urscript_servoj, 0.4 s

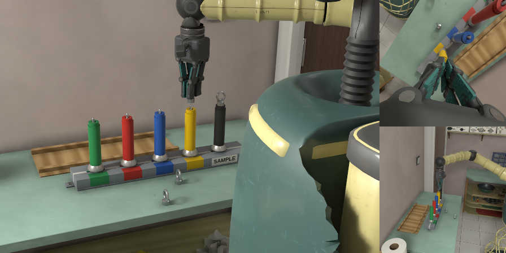R joints 110 31 79 94 107 89 -57, 774 -62 224, 0 0 -100, 89 45 0, 5. Torso joints 552. Base. Camera -543 506 709, 85 -37 -38, -39 -92 2
servoj([1.9245, 0.5487, 1.3793, 1.6339, 1.8708, 1.5518, -0.9888])
rq_move(243)
set_torso([0.552])
set_base([0.000, 0.000, 0.0000])

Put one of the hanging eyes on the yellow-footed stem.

servoj([1.9155, 0.5492, 1.3740, 1.6409, 1.8625, 1.5401, -0.9928])
rq_move(255)
set_base([0.000, 0.000, -0.0002])
